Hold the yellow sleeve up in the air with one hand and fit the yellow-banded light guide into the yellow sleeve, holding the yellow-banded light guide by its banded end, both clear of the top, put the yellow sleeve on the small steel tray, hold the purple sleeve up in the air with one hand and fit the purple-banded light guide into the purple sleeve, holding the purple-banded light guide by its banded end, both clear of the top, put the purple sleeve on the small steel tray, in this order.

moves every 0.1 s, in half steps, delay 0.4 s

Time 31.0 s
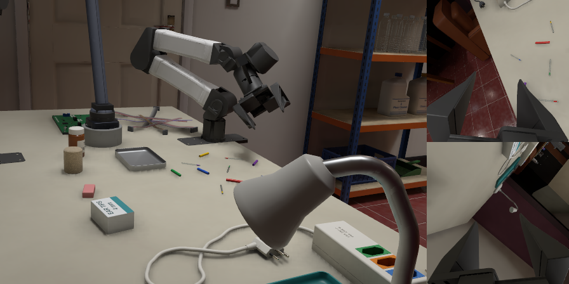C516 R415556410583525449553436555075 L536556506536555425420559505075

hold
R511506494503496508500 L501502502508504494500
R526516488509490518495 L504504505520510487494
R553516481510480527500 L510504507532516479500
R577510473508470534496 L520496510542522473496
R596506475502464536500 L527486510545528466500
R610506483499460538497 L533484510546530465496
R615512497497458540500 L536488511546534465500
R616514508496458541497 L538494511548534467497
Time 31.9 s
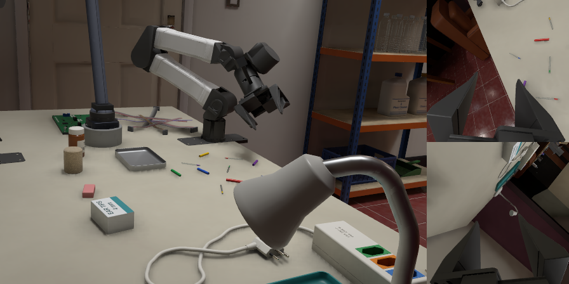C516 R420557408584530456553437557066 L536557506535559427422561512065

R613516521494458539500 L540498513547536470500
R611518532493456540497 L541498512547536470496
R610522543492456539500 L542500513546538471500
R608528551490454540500 L544504512547540472497
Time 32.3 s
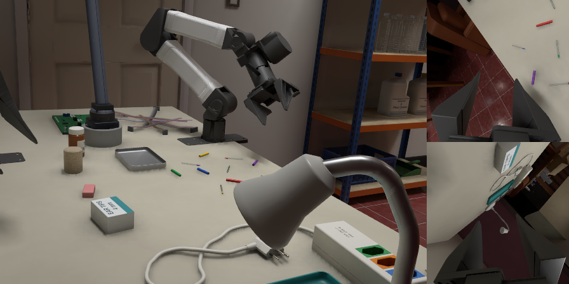C516 R438554406587541474546446570060 L541554506535567434433567533058

R605532561489454538500 L548506514545542474500
R602534566486454538495 L551508514545542476496
R595534574485454536500 L554512515545544476500
R587532580483454538500 L554514515544544479496
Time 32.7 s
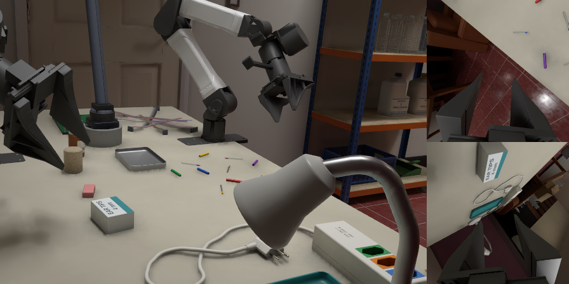C516 R458553410585552491535457583057 L547553507534574442448566554051

R580530587482452536500 L555518517544546479500
R572532593481452534495 L558518517544546482497
R564534602481450534500 L559522519544548482500
R556538608478450534500 L557524520544548485497
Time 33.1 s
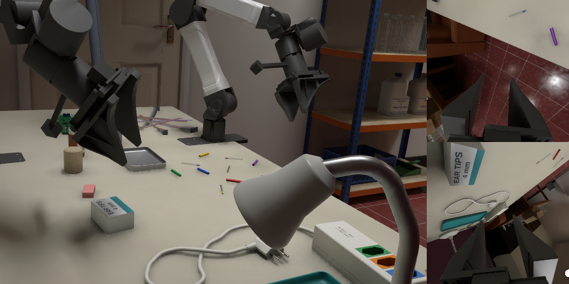C516 R476555420578562506519467592052 L555554507532581450465559573043

R548540611478450534500 L556528518544550485500
R541542614477450532495 L556530518543550488496
R530542617476450531500 L556532518542548489500
R522542616476450531500 L556532515538546491500
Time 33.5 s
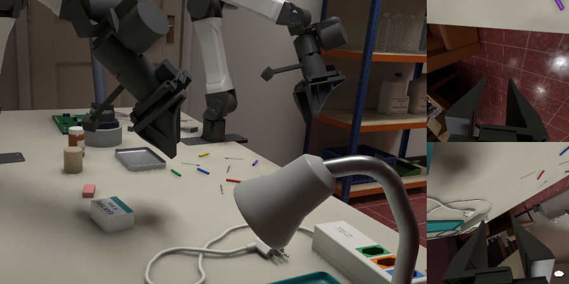C516 R491556434569571518499477597047 L564556508530586459484547587037

R515542616474450529500 L552532516535542494500
R509542618473448528495 L544530515531538494497
R500542620472448526500 L537528512526532498500
R491540619472448526500 L532524509522528499500
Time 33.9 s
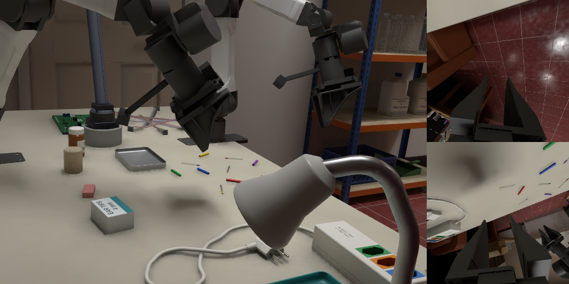C516 R500559453556579526476486596042 L573560509527591468504532595033

R485538616471448524500 L526520505517522500500
R482538613470448523496
R474538609470448523500
R469538608471448522500
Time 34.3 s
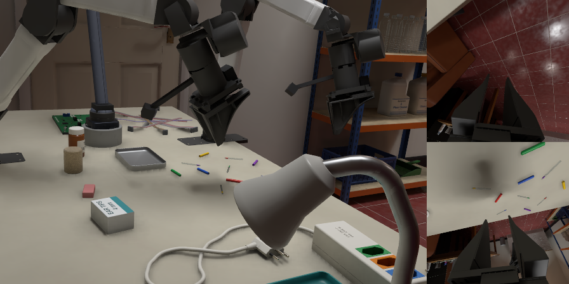C516 R505562472543585529454493588037 L579564510525593474519521596030

R461538609470448520500 L504500502
R460538610472448519497 L504498499503502498500
R459546598473454518500 L504496499
R460560580477462520500
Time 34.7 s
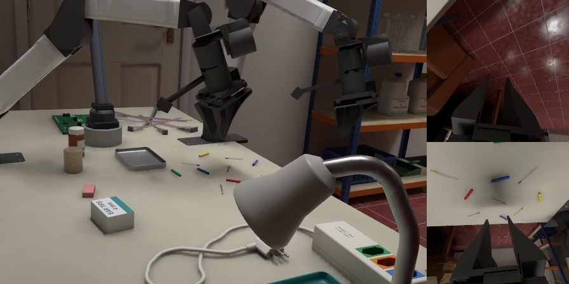C516 R505564492532590528434500575033 L582566510524594476525517595030

R459572546481474524500
R467572512484484522500
R477562492487492520500
R481544482
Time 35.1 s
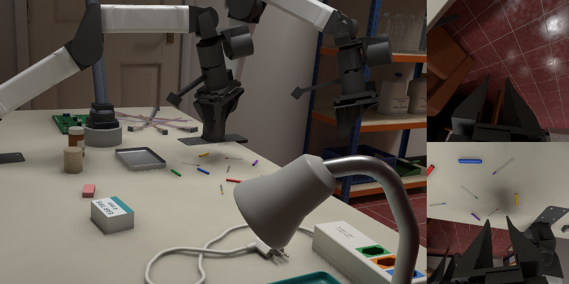C516 R503567510523594526418505557030 L582566510524594476526517595030

hold
hold
R489528486494500509497
R506516495503506500500
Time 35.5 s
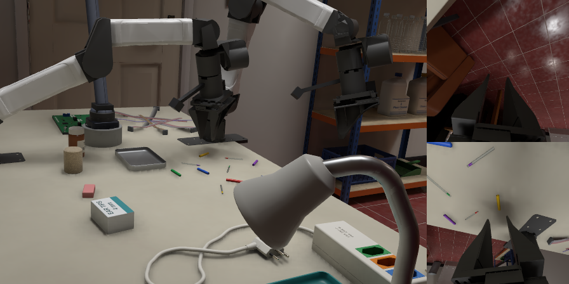C516 R499574516514596523413501550030 L582565510524594476526517595030

R522506503511512492500
R528508507516518488500
R530500507521520484497
R528484507520520483500
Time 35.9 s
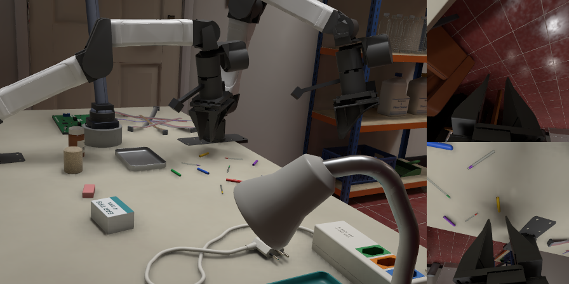C516 R499574516514596523413501549027 L582565510524594476526517595030

R525478506518516484500
R516506505512512493500
R504544502507508502500
R498556501503506508500
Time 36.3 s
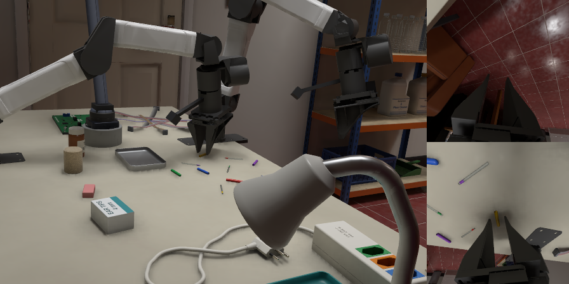C516 R498582515511596524416496555024 L582565510524594476526517595030

R497556500
R497556500502504509500
hold
hold
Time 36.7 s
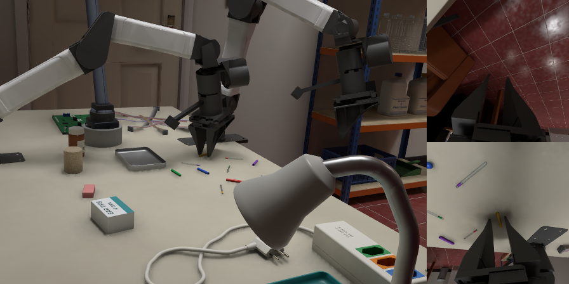C516 R499583515513596526418496557024 L582565510524594476526517595030

R493550498500502510500
R490548497498500511476
R488548497
hold
R489548496496500511500
R490542497497498510500 L502498496504504499500
R494512499500492507500 L490502483507514500500
R504478502502484503500 L474506465512526503500
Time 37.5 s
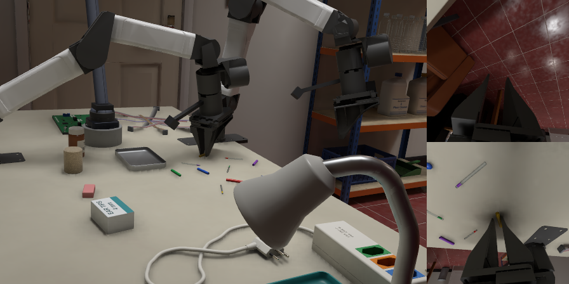C516 R499583515513596526418495558005 L582565510524594476526517595030

R522444496507480490500 L455508439514540502500
R539414488509476476500 L440508420514550502500
R540402470509474466500 L430508410516556501500
R544394452508472457500 L426506408514556499500
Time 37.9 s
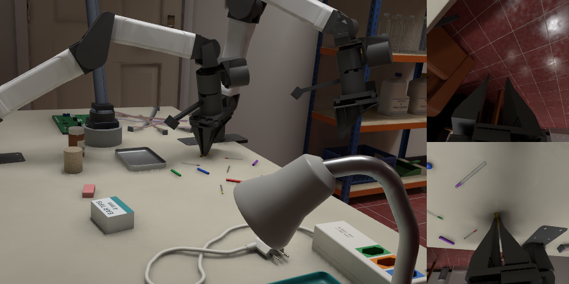C516 R499583515513596526418495557005 L581566509523594476528517594030

R549376438508470444500 L423502407513556498500
R553370433508466434500 L420500413513556498500
R551378432505462429500 L412500416514556495500
R543396433500460430500 L407502422514556495500
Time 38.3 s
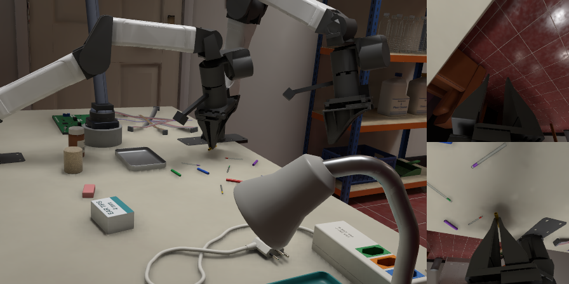C516 R503576513518594530413501548005 L570566494517595475551513585030

R528414434496458431500 L401506427514558495500
R515428434491458432500 L397508435514558495500
R501434434489458431500 L396508441514556495500
R491436434485460429500 L392508446512556493500
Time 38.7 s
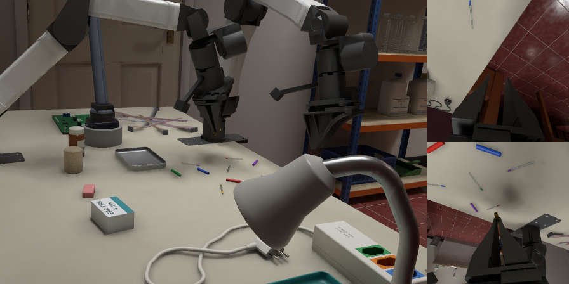C516 R506562501535587535410521538005 L557565480511596473573510568030

R480438440481460427500 L388506451511556492500
R468444444478462427500 L386504451510556490500
R453456448476464431500 L389502441502554489500
R440470450472468436500 L391506431493552488500
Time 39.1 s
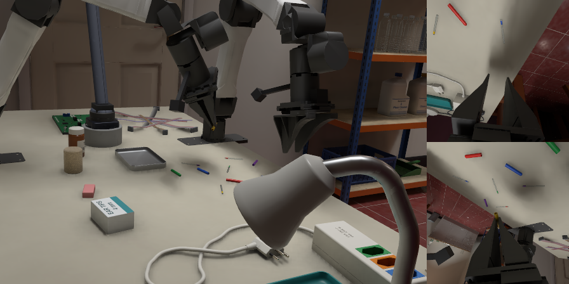C516 R501559490547580537412541523005 L540566469505596474589508545030

R443478460475472444500 L403530450494546489500
R448482471477476452500 L417558472500538490500
R461484482 L447574492504526492500
R470484487487484470500 L475582514512516493500
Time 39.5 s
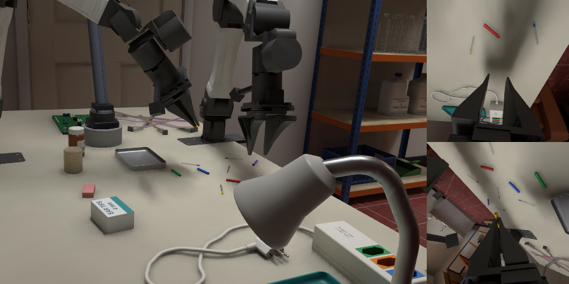C516 R491558480560571537422562507005 L521566461500596473598505520030

R482482493 L496570518
hold
L510528500
hold
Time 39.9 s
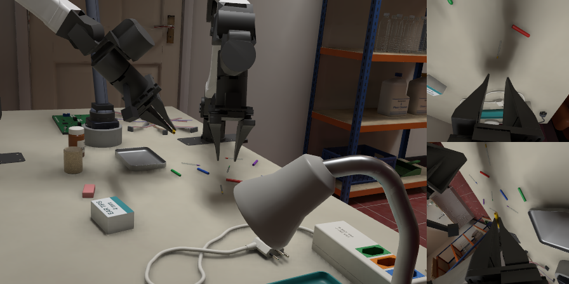C516 R481560476566566536430572496005 L509571458498596473600504504030

L509524496501502494497
L512538486498496497500
L515556474495490496500
L516568471496488498500
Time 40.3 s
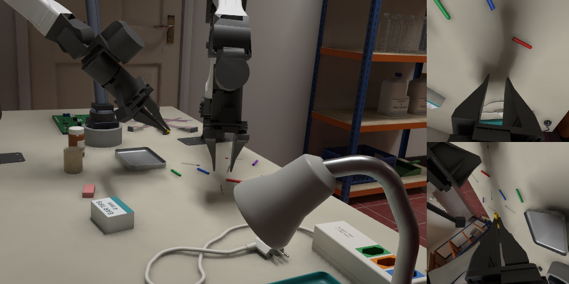C516 R480560476567564537433574493005 L509574459498597476600503503030

R500486500498498491500 L514574475498486497497
L514566482
L513554490500488497500
L512546496503490498500
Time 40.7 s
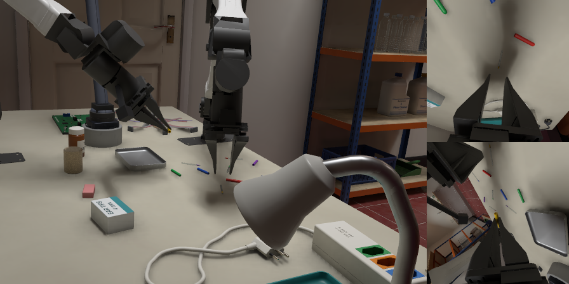C516 R480559476568564537434575493005 L509577457498596473600503504027

L513542500
L512542506506492498500
L512544509509494498500
L510540510
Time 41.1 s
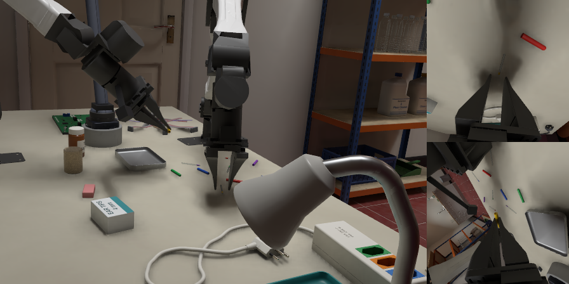C516 R480559476568564537434575493005 L509583455499596472600503507024

hold
hold
L506536511510498500500
L500536510510500500476
L498534511
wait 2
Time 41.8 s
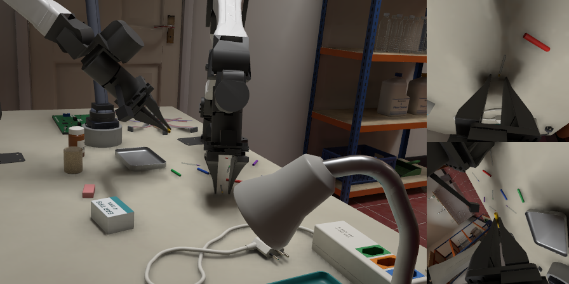C516 R480559476568564537434575493005 L509584455499596472600503507024

R498484501500498493500 L507528512509498498500
R483482510508496497500 L497488512508498504500
R472478516514496499500 L485444514504496512500
R489478506513496498500 L472408506496494525500
R510486490510496497500 L457378490487492540500
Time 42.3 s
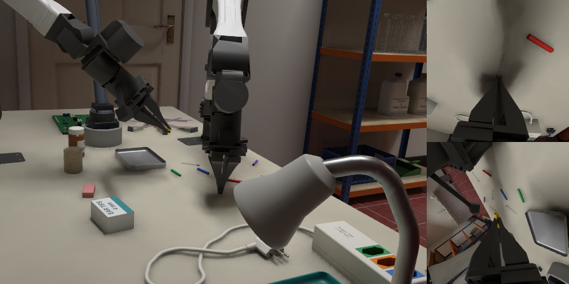C516 R480559476568564537434575493005 L508584455497596472600505507002

R516500485507498500500 L447374469477490550500
R518502487504498499500 L442384459472490556500
L435414473479490558500
R513490500 L431440494491492562500
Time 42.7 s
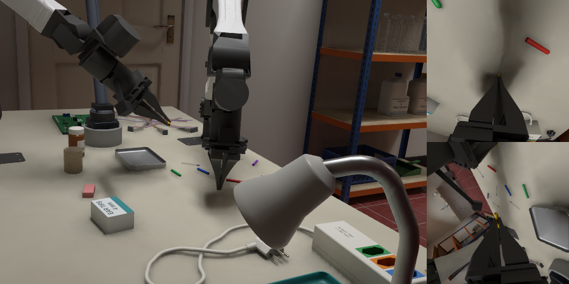C516 R479556476569560539437577494005 L506580456492596474599511508002

R508490501500498497500 L430444500494494562500
R504492499500498500500 L433436500492496563500
R503494500 L436428501492496563500
L440422500491496562500
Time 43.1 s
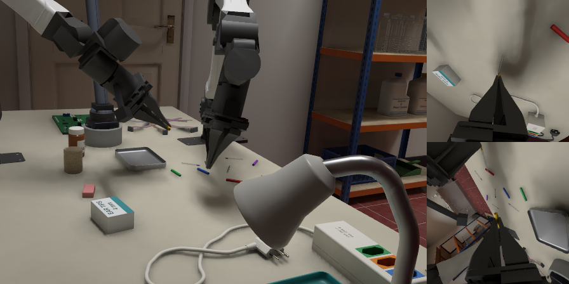C516 R480558475569561540435576496005 L500569452472590466594533510002

L446416495489498558500
L451414494486498555500
L453424500486500545500
L453440510489500536500
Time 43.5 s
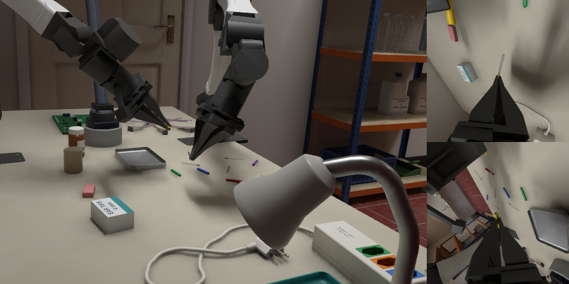C516 R480558475569561540435576496005 L492564452451580465582556512002

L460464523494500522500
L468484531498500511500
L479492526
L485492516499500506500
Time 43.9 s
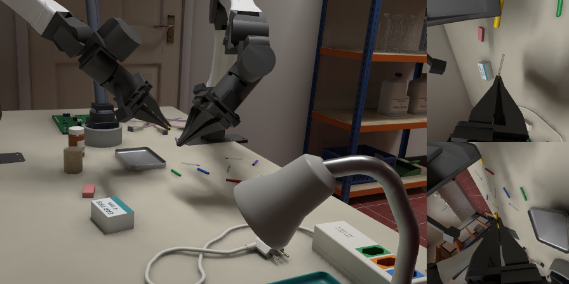C516 R480558475569561540435576496005 L486557452436567463569571510002

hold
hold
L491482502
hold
